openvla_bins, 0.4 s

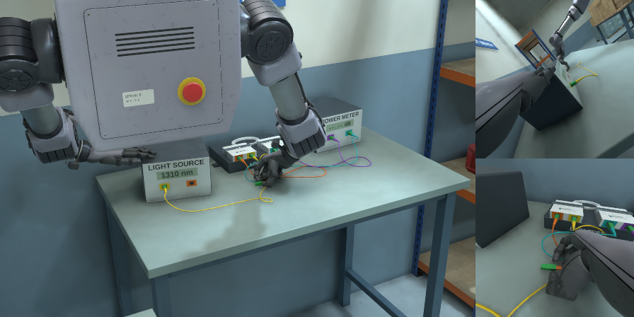R 73 83 1776, -41 90 14, -34 -29 90, 9, tips 16 30 108, 22 63 110, 5 44 74, -11 40 66, -27 38 60. L -327 58 1672, 40 76 50, -85 52 -11, 29, tips 56 -104 74, 30 -143 97, 5 -153 102, -20 -144 97, -44 -122 85. Base. Camera 789, -3 -92 -40

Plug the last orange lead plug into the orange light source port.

128 128 128 128 128 128 1 129 131 128 128 122 128 128 128 128 128 128 128 128 128 128 128 128 128 128 128 128 38 128 128 128 128 128 128 128 129 129 128 128 128 128 128 128 128 128 128
